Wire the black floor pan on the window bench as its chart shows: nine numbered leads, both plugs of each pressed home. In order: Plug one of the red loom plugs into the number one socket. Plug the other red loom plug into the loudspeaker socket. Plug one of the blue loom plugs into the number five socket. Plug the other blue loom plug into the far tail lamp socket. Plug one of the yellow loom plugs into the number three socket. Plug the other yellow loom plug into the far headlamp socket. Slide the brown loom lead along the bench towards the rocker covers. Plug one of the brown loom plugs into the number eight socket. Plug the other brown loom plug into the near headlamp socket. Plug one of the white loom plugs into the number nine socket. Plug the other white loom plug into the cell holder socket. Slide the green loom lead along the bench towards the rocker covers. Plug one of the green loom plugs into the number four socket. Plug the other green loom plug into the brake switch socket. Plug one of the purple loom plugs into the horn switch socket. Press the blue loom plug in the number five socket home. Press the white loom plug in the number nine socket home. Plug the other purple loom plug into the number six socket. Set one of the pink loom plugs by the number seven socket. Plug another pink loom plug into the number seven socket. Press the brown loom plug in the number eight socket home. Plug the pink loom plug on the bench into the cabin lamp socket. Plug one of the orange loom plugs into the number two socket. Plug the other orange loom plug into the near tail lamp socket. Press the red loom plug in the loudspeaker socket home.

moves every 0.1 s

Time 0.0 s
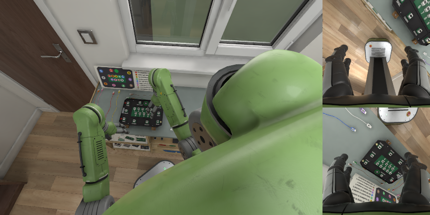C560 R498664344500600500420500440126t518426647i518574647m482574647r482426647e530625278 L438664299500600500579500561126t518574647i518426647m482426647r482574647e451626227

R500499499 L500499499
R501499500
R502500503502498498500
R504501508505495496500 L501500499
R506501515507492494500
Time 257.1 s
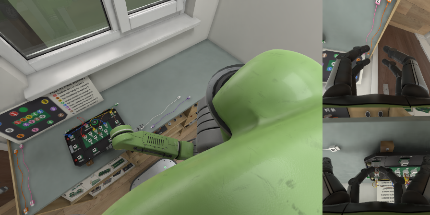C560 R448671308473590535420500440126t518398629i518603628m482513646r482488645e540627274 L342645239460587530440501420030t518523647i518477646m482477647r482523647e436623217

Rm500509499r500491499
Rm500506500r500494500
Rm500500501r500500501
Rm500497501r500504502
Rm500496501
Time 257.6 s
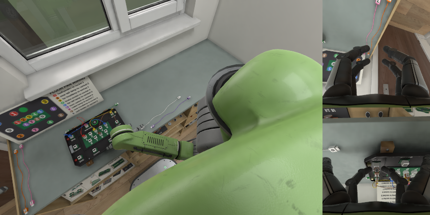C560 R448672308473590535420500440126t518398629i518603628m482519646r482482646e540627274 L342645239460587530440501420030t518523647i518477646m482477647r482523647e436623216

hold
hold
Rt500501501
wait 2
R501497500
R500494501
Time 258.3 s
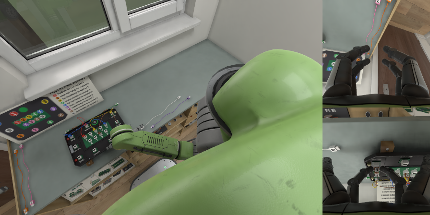C560 R448671308473590535420500440126t518399630i518603628m482516646r482485646e540627274 L342645239460587530440501420030t518523647i518477646m482477647r482523647e436623216

R500491501500501500500
R499491501
R499491501
R500493501
hold
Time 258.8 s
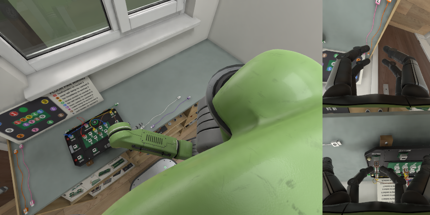C560 R448667309474590535419500441126t518399630i518603628m482516646r482485646e539626274 L342645239460587530440501420030t518523647i518477646m482477647r482523647e436623216

R501498500
hold
hold
Rt500499500m500490499r500509499
hold
hold
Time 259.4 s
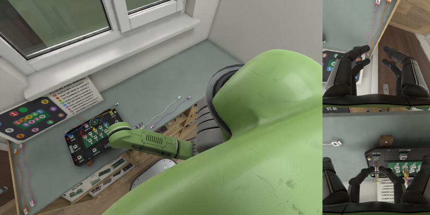C560 R448667309474590535419500441126t518398629i518603628m482510646r482491646e539626274 L342645239460587530440501420030t518523647i518477646m482477647r482523647e436623216

hold
Rm500495499r500503499
Rm500493498r500504498
Rt500500499m500492497r500506498
Rm500490496r500507497
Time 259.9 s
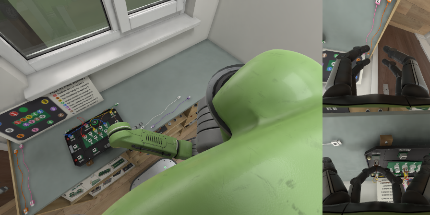C560 R448667309474590535420500441126t518398630i518603628m482507646r482492646e539625274 L342645239460587530440501420030t518523647i518477646m482477647r482523647e436623216

Rm500490496r500509497
Rt500502501m500489495r500511496
hold
hold
R501502500
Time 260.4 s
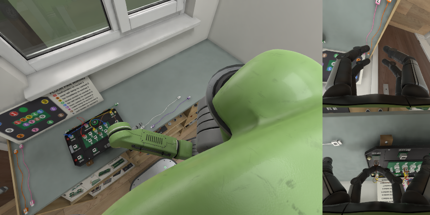C560 R448667309474590535419500441126t518400630i518603628m482507646r482492647e539625274 L342645239460587530440501420030t518523647i518477646m482477647r482523647e436623216

R501504500
R501506500m500498499r500502499
R501509500t500499500m500497498r500504497
R501510500m500496497r500505496
R502509500t500499500m500495497r500507496
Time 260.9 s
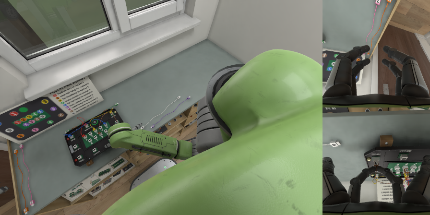C560 R447668309473589536419500441126t518399630i518603628m482508645r482492645e539626274 L341645239460587530440501420030t518523647i518477646m482477647r482523647e436623217

R502508499t500497498m500494497r500509496
Rt500498498m500492498r500511497
hold
hold
R502505500
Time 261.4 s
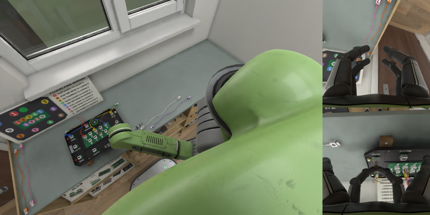C560 R447668309473589536419499441126t518397628i518603628m482508645r482492645e539626274 L341645239460587530440501420030t518523647i518477646m482477647r482523647e436624217

R501503500
R501501500
R500499500
R500499500
R500499500m500497499r500503499
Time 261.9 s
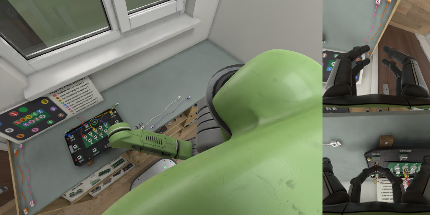C560 R447668309474590536419500441126t518397628i518603628m482508646r482492646e539626274 L342645239460587530440501420030t518523647i518477646m482477647r482523647e436623216

Rm500496498r500504498
Rm500494498r500506498
Rm500493497r500507497
Rm500492496r500509496
Rm500491495r500511495
R500499500
hold
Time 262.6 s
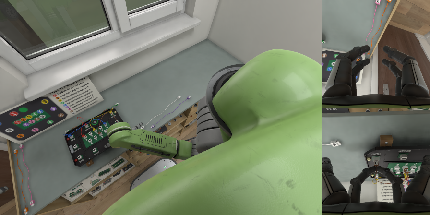C560 R447668309474590535419500441126t518397628i518603628m482508646r482492646e538626274 L342645239460587530440500420030t518523647i518477646m482477647r482523647e436623216

hold
Rm500508499r500492499
hold
Rm500508499r500492499
Rm500511501r500490500
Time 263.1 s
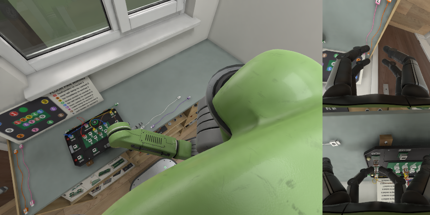C560 R447667309474590535419500441126t518397628i518603628m482514645r482486645e538626274 L342645239460587530440501420030t518523647i518477646m482477647r482523647e436623216

Rr500492501
Rm500506502
Rm500502501r500498501
Rt500501501r500500501
hold
R501500500
Rt500501501
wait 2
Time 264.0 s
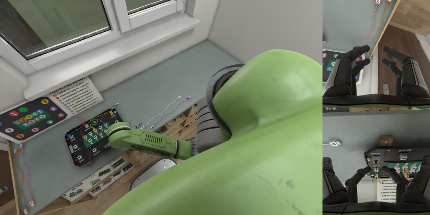C560 R447667309474590535419500441126t518398630i518603628m482522646r482479647e538626274 L342645239460587530440501420030t518523647i518477646m482477647r482523647e436623216

R501495500
R501489499
R501478499
R501468500
R501459500
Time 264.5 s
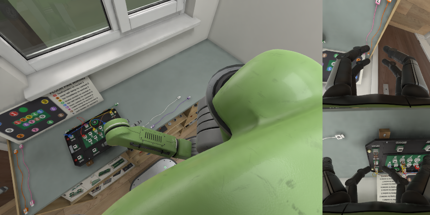C560 R447657309473590535420500441126t518398630i518603628m482521646r482479647e537624274 L342645239460587530440501420030t518523647i518477646m482477647r482523647e436623216

R501456500
R501461499
R501471499
R501485500
R501495500
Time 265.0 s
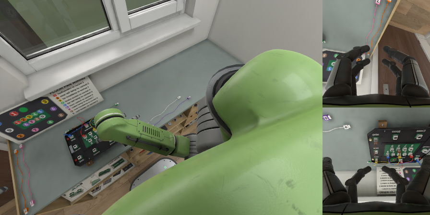C560 R447643309474590535420500441126t518398630i518603628m482521646r482479647e533618275 L342645239460587530440501420030t518523647i518477646m482477647r482523647e436623216

hold
hold
Rt500511508m500495500r500505500
Rt500502501
Rt500499498
Rt500495495
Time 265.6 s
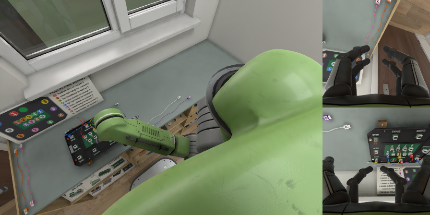C560 R447643309474590535419500441126t518401631i518603628m482517646r482483647e533618275 L342645239460587530440501420030t518523647i518477646m482477647r482523647e436623216

Rt500498498
Rt500501501
hold
hold
Rt500499499
Rt500499499
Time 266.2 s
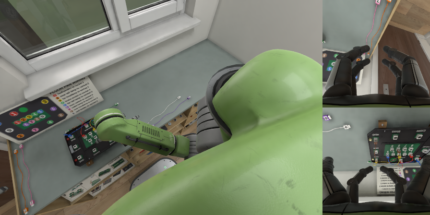C560 R447643309474590535419500441126t518401631i518603628m482517646r482484646e533618275 L342645239460587530440501420030t518523647i518477646m482477647r482523647e436623216

hold
hold
R501500503498502501500t500501500
R501501507495504501500
R501504512490507500500t500501501
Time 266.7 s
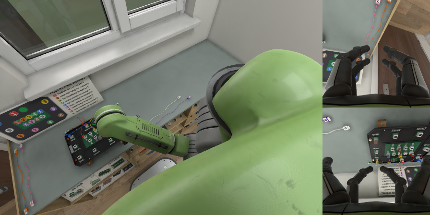C560 R447643310474591532417496444126t518401630i518603628m482517646r482484646e532618275 L342645239460587530440501420030t518523647i518477646m482477647r482523647e436623216

R501506517485510500500
R501507522480513500500
R502508524478515501500e479493513 Le500499500
R505507523477516501500t500499499e481496517
R507506521477516501500t500499500e484496519
